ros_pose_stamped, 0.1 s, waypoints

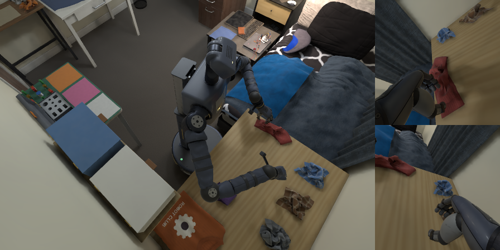R 565 -155 113, 0 0 -100, 75 66 0, 45, tips 15 17 125, 21 77 126, 4 77 125, -13 78 122, -28 79 109. L 395 200 41, 7 0 -100, -100 1 -7, 37, tips 15 -22 124, 21 -74 125, 4 -75 125, -12 -75 122, -28 -77 109. Base. Camera 280 -610 1310, -24 37 -90, 87 49 -3
right_pose: {position: {x: 0.5652, y: -0.1547, z: 0.1130}, orientation: {x: 0.414, y: 0.910, z: -0.001, w: 0.000}}
right_gripper: {position: 0.0454}
right_thumb: {thumb_x: 0.0149, thumb_y: 0.0167, thumb_z: 0.1246}
right_index: {index_x: 0.0210, index_y: 0.0770, index_z: 0.1258}
right_middle: {middle_x: 0.0041, middle_y: 0.0771, middle_z: 0.1250}
right_ring: {ring_x: -0.0129, ring_y: 0.0775, ring_z: 0.1220}
right_little: {little_x: -0.0279, little_y: 0.0790, little_z: 0.1089}
left_pose: {position: {x: 0.3954, y: 0.1995, z: 0.0405}, orientation: {x: -0.702, y: 0.711, z: -0.027, w: 0.024}}
left_gripper: {position: 0.0368}
left_thumb: {thumb_x: 0.0153, thumb_y: -0.0223, thumb_z: 0.1239}
left_index: {index_x: 0.0210, index_y: -0.0736, index_z: 0.1251}
left_middle: {middle_x: 0.0042, middle_y: -0.0746, middle_z: 0.1252}
left_ring: {ring_x: -0.0124, ring_y: -0.0747, ring_z: 0.1219}
left_little: {little_x: -0.0277, little_y: -0.0767, little_z: 0.1093}
base: {forward: 0.0000, left: 0.0000, turn_left: 0.000}

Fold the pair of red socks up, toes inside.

right_pose: {position: {x: 0.5654, y: -0.1550, z: 0.1129}, orientation: {x: 0.418, y: 0.908, z: 0.000, w: -0.001}}
right_gripper: {position: 0.0456}
right_thumb: {thumb_x: 0.0152, thumb_y: 0.0159, thumb_z: 0.1246}
right_index: {index_x: 0.0214, index_y: 0.0778, index_z: 0.1251}
right_middle: {middle_x: 0.0038, middle_y: 0.0770, middle_z: 0.1252}
right_ring: {ring_x: -0.0128, ring_y: 0.0777, ring_z: 0.1221}
left_pose: {position: {x: 0.3929, y: 0.1975, z: 0.0203}, orientation: {x: -0.693, y: 0.720, z: -0.026, w: 0.024}}
left_gripper: {position: 0.0305}
left_thumb: {thumb_x: 0.0154, thumb_y: -0.0245, thumb_z: 0.1237}
left_index: {index_x: 0.0210, index_y: -0.0730, index_z: 0.1251}
left_middle: {middle_x: 0.0042, middle_y: -0.0724, middle_z: 0.1252}
left_ring: {ring_x: -0.0125, ring_y: -0.0742, ring_z: 0.1218}
left_little: {little_x: -0.0277, little_y: -0.0763, little_z: 0.1093}
